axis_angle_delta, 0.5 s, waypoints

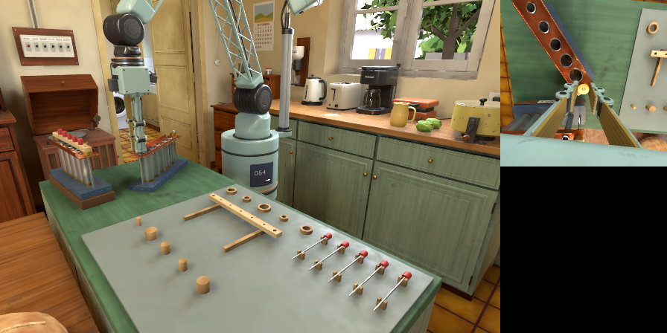R 318 -557 164, 0 0 -100, 98 21 0, 28. Base. Camera 1318 -637 426, -85 41 -34, 44 90 0

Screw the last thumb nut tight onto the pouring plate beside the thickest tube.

position: 0.0 -0.1 -0.5; rotation: 0.01 -0.01 -1.00 12.5; gripper: 2.0
base: 0.0 0.0 0.0
